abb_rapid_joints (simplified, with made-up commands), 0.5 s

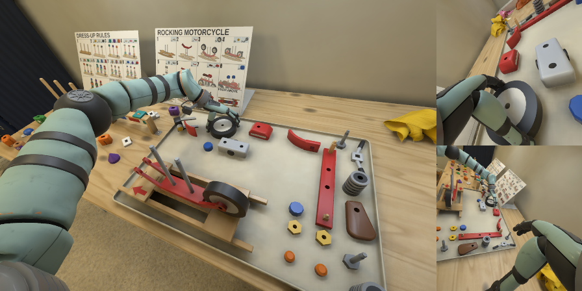R joints 151 98 -120 95 -59 83 135, 504 -297 286, -25 24 -94, 70 71 0, 81, tips 13 -22 96, 18 101 97, 4 102 98. L joints 98 62 -97 56 -50 65 99, 668 275 17, -12 -8 -99, -51 86 -1, 81, tips 12 13 101, 18 -95 100, 3 -95 102. Torso joints 116. Base. Head 25 31. Camera 237 38 454, 58 36 -73, 40 -91 -13
T_ROB_R: MoveAbsJ [151.0,98.0,-119.9,94.7,-58.7,83.4,134.7], v10, fine, tool0;
T_ROB_R: g_MoveTo 80.6;
T_ROB_R: Set_thumb [12.7,-22.4,96.5];
T_ROB_R: Set_index [17.8,101.4,97.4];
T_ROB_R: Set_middle [3.8,101.9,98.2];
T_ROB_L: MoveAbsJ [98.0,62.1,-96.8,56.5,-49.9,64.9,99.4], v10, fine, tool0;
T_ROB_L: g_MoveTo 80.6;
T_ROB_L: Set_thumb [12.4,12.7,101.2];
T_ROB_L: Set_index [17.8,-95.3,100.4];
T_ROB_L: Set_middle [3.0,-94.7,102.2];
Set_torso [115.6];
Set_base [0.0,0.0,0.0];
Set_head [25.0,30.9];

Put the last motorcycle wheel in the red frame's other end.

T_ROB_R: MoveAbsJ [151.1,98.2,-119.9,94.9,-58.8,83.4,134.9], v10, fine, tool0;
T_ROB_R: Set_thumb [12.5,-22.4,96.6];
T_ROB_R: Set_middle [3.8,101.9,98.1];
T_ROB_L: MoveAbsJ [103.7,69.1,-97.3,66.1,-52.7,63.7,103.6], v150, fine, tool0;
T_ROB_L: g_MoveTo 80.0;
T_ROB_L: Set_thumb [12.6,1.4,104.2];
T_ROB_L: Set_index [17.4,-87.4,103.3];
T_ROB_L: Set_middle [3.2,-87.8,103.3];
Set_base [0.0,0.1,0.0];
